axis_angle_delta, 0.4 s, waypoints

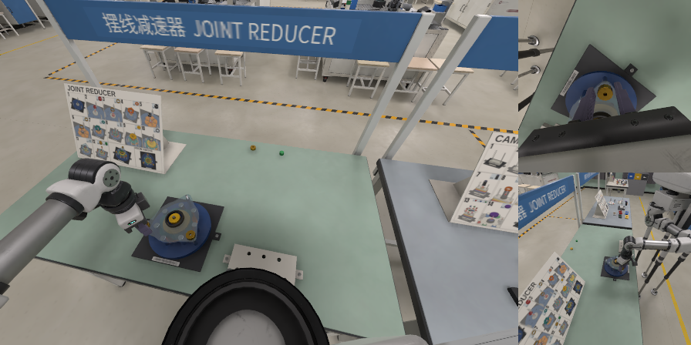R 556 277 884, 0 0 -100, 87 50 0, 35. Base. Head -9 49. Camera 247 -12 1415, 65 -10 -75, -15 -99 0

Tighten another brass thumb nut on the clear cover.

position: 0.0 0.0 0.0; rotation: 0.00 0.00 1.00 52.8
base: 0.0 0.0 0.0
